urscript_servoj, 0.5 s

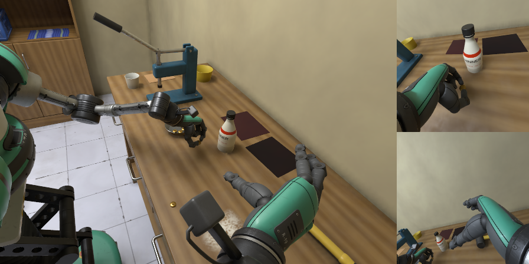R joints 18 50 30 106 -80 58 -152, 515 -359 1188, 38 87 -32, 90 -25 36, 96, tips 15 -12 123, 21 106 124, 4 106 125, -13 107 122, -28 104 102. L joints 52 13 -48 95 8 -91 86, 593 14 899, 18 -30 -93, -84 -54 1, 6, tips 18 -31 106, 18 -60 108, 6 -44 67, -10 -41 59, -22 -40 54. Torso joints 237. Camera 300 -540 1454, 36 69 -63, 91 -42 5
servoj([0.3226, 0.8713, 0.5179, 1.8576, -1.3997, 1.0177, -2.6473]) # right
rq_move(0) # right
set_thumb([0.015, -0.012, 0.123]) # right
set_index([0.021, 0.106, 0.124]) # right
set_middle([0.004, 0.106, 0.125]) # right
set_ring([-0.013, 0.107, 0.122]) # right
set_little([-0.028, 0.104, 0.102]) # right
servoj([0.9064, 0.2300, -0.8332, 1.6617, 0.1443, -1.5895, 1.4934]) # left
rq_move(239) # left
set_thumb([0.018, -0.031, 0.106]) # left
set_index([0.018, -0.060, 0.108]) # left
set_middle([0.006, -0.044, 0.067]) # left
set_ring([-0.010, -0.041, 0.059]) # left
set_little([-0.022, -0.040, 0.054]) # left
set_torso([0.237])

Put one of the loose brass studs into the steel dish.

servoj([0.3230, 0.8718, 0.5176, 1.8579, -1.4002, 1.0174, -2.6464]) # right
servoj([0.8792, 0.3911, -0.7391, 1.7595, 0.1579, -1.7833, 1.5067]) # left
rq_move(255) # left
set_thumb([0.018, -0.034, 0.104]) # left
set_index([0.019, -0.056, 0.106]) # left
set_middle([0.006, -0.044, 0.064]) # left
set_ring([-0.010, -0.043, 0.057]) # left
set_little([-0.022, -0.041, 0.052]) # left
